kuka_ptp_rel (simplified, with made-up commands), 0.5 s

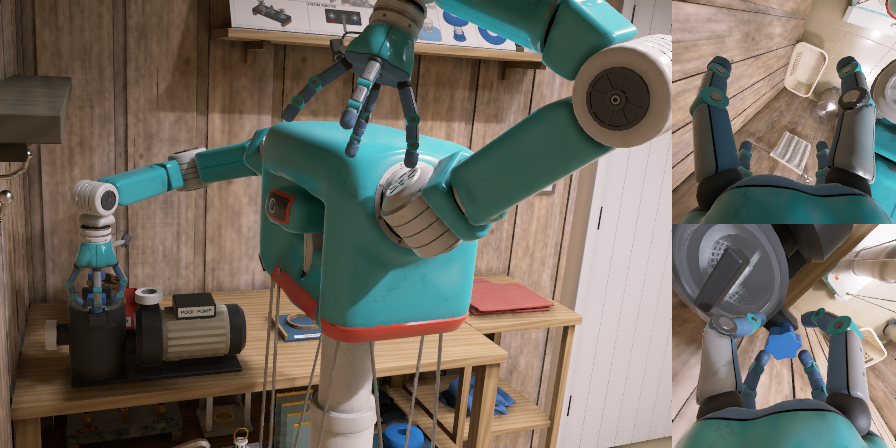R joints 38 67 -47 108 74 -86 -44, 408 -365 206, 0 0 -100, 4 100 0, 55, tips 0 -34 123, 33 0 123, 0 34 123, -34 0 123. L joints 47 124 25 131 -38 105 -62, 176 329 633, 40 14 -91, -43 -84 -32, 126, tips 0 73 123, 73 0 123, 0 -73 123, -73 0 123. Torso joints 657. Base. Camera 485 1003 709, -39 -89 -23, -92 39 6

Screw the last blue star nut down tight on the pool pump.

R: PTP_REL {A1 3.38, A2 1.81, A3 -5.03, A4 -0.13, A5 2.02, A6 2.99, A7 -63.47}
R: GRIP(54.8)
L: PTP_REL {A1 0.00, A2 -0.05, A3 -0.03, A4 0.00, A5 -0.04, A6 0.02, A7 0.00}
